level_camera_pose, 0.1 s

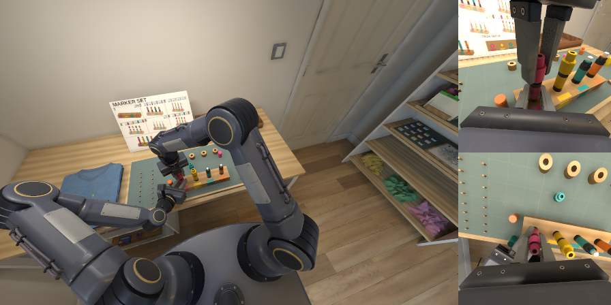R -229 625 348, 0 100 0, 84 0 54, 23. L -229 678 347, 19 39 90, 98 0 -21, 21. Base. Camera 757, 0 79 61, 100 0 0
R443656337500600500584500554023 L443669337519539590598500479021 B500500500

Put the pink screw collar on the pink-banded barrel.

R443656337500600500600500508019 L443669337519539590598500479017
